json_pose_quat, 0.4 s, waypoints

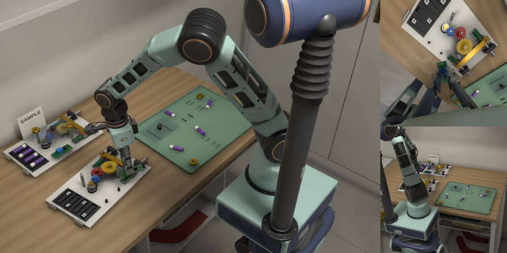R 415 195 107, -3 -7 -100, 90 -43 0, 15. Base. Camera -357 794 1068, 50 -58 -64, -75 -66 0
{"arm": {"position": [0.415, 0.195, 0.107], "rotation": [0.020, 0.845, 0.533, -0.032], "gripper": 0.015}, "base": [0.000, 0.000, 0.000]}

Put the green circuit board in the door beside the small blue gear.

{"arm": {"position": [0.429, 0.262, 0.069], "rotation": [0.030, 0.666, 0.745, -0.022], "gripper": 0.008}}
